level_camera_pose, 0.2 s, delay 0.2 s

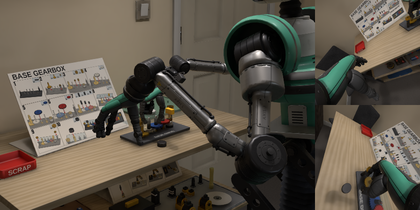R -23 492 1498, 0 100 -1, -98 0 -17, 20, tips 15 21 124, 15 69 125, 6 43 74, -10 40 66, -21 39 60. L -94 405 1099, 0 100 0, 80 0 -59, 96, tips 15 12 123, 21 -106 124, 4 -106 125, -13 -107 122, -28 -104 102. Base. Camera 580, 0 28 96, 100 0 0
R494623624500600499402500483020t500500500i500500500m500500500r500500500l500500500 L477601525500600500580500441096t500500500i500500500m500500500r500500500l500500500 B500500500

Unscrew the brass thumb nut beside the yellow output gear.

R488623627500600499401500483023i500506501r500500499l500500499 L476601525
